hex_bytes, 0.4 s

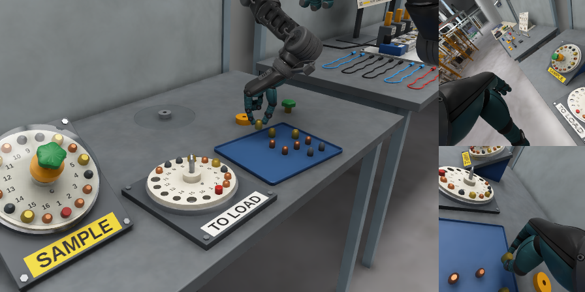R 108 434 977, 0 100 0, -100 0 -6, 7, tips 15 30 124, 16 60 126, 7 44 68, -10 41 59. L 157 71 589, 0 100 0, 68 0 73, 96, tips 15 12 123, 21 -106 124, 4 -106 125, -13 -107 122. Base. Camera 507, 1 47 88, 100 -1 0

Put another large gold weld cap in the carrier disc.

AC7B147497FD7F562DFFF8008008008008008008018027D780080D7EA800800800800800800000800800800800800800800800800800800800800800800
